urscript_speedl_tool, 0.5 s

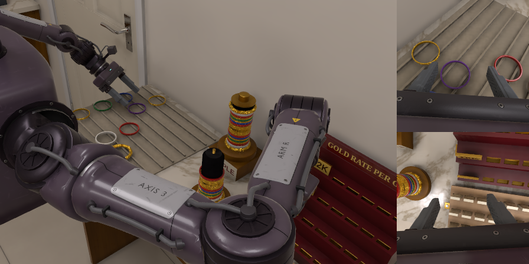R 203 629 587, 2 96 28, 78 15 -60, 78. L -201 725 1137, 74 64 -22, -28 0 -96, 81. Base. Camera 797, 3 61 79, 100 -5 0

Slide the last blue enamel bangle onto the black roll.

speedl(in_tool([0.001, -0.001, 0.000, 0.00, 0.00, 0.00]), a=5) # right
rq_move(74) # right
speedl(in_tool([-0.096, -0.113, -0.081, 0.01, 0.00, -0.01]), a=5) # left
rq_move(68) # left
set_base([0.000, 0.000, 0.000])
